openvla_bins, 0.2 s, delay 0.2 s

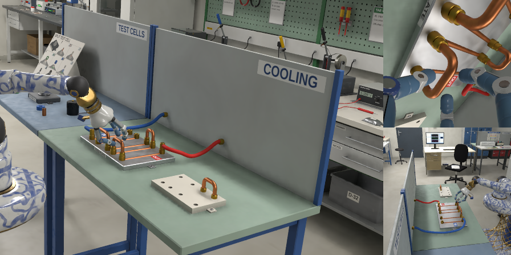R -266 36 1813, 44 68 59, 68 -68 28, 35, tips 0 -25 146, 22 13 146, -22 12 147. Base. Camera 679, 8 -95 -29

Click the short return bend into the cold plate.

128 116 106 128 128 128 61 128 128 128 128 128 128 128 128 128 128 128 128
